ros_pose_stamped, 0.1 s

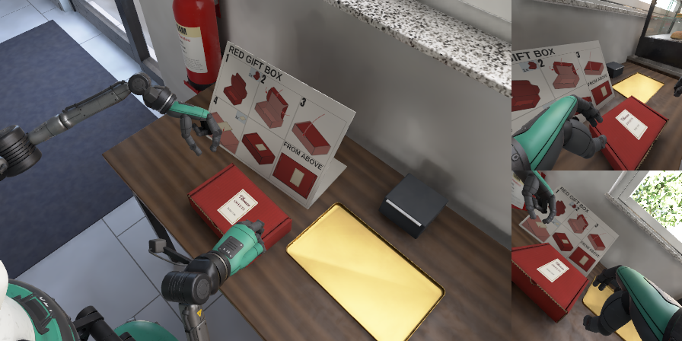R 445 -159 162, 30 2 -95, 95 4 30, 56, tips 14 12 124, 24 82 126, 6 83 125, -10 40 66, -22 39 59. L 587 96 162, -31 -54 -78, -87 50 0, 22, tips 15 -28 124, 23 -65 125, 6 -65 125, -10 -40 66, -21 -39 60. Base. Camera 219 -409 925, 42 39 -82, 64 -77 -3
right_pose: {position: {x: 0.4453, y: -0.1589, z: 0.1625}, orientation: {x: 0.684, y: 0.713, z: 0.112, w: 0.104}}
right_gripper: {position: 0.0558}
right_thumb: {thumb_x: 0.0144, thumb_y: 0.0115, thumb_z: 0.1243}
right_index: {index_x: 0.0241, index_y: 0.0822, index_z: 0.1258}
right_middle: {middle_x: 0.0065, middle_y: 0.0825, middle_z: 0.1253}
right_ring: {ring_x: -0.0099, ring_y: 0.0399, ring_z: 0.0662}
right_little: {little_x: -0.0217, little_y: 0.0394, little_z: 0.0593}
left_pose: {position: {x: 0.5866, y: 0.0958, z: 0.1624}, orientation: {x: 0.472, y: -0.818, z: 0.165, w: 0.284}}
left_gripper: {position: 0.0221}
left_thumb: {thumb_x: 0.0150, thumb_y: -0.0284, thumb_z: 0.1240}
left_index: {index_x: 0.0233, index_y: -0.0655, index_z: 0.1252}
left_middle: {middle_x: 0.0061, middle_y: -0.0654, middle_z: 0.1251}
left_ring: {ring_x: -0.0097, ring_y: -0.0400, ring_z: 0.0665}
left_little: {little_x: -0.0215, little_y: -0.0388, little_z: 0.0601}
base: {forward: 0.0000, left: 0.0000, turn_left: 0.000}

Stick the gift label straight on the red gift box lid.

finished: true
